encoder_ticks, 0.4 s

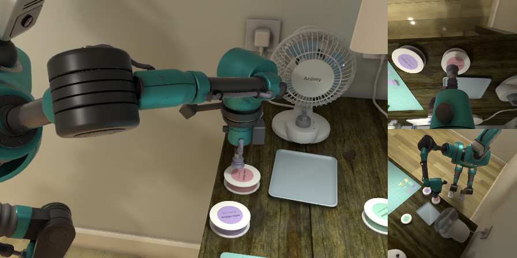R joints -5 135 31 86 -56 73 -142, 511 -271 47, 0 0 -100, 31 95 0, 40. Torso joints 198. Camera 240 -829 521, 27 80 -54, 95 -32 -1
1993,3583,2402,3032,1407,2879,428,40,198

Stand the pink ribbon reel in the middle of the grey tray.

1976,3593,2407,3006,1412,2875,414,40,198
